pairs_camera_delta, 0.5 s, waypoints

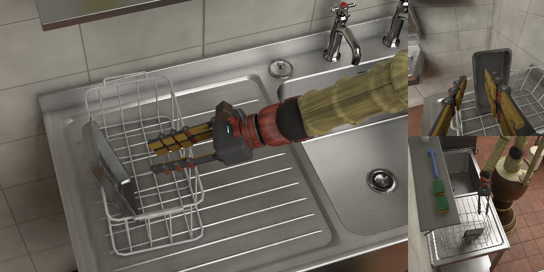R -82 40 1320, -91 25 32, -3 -82 57, 37. Camera 1350, 1 -60 -80

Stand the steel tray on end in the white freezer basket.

position x=+14 y=-12 z=-13 rotation rx=-0.5 ry=+0.2 rz=-0.3
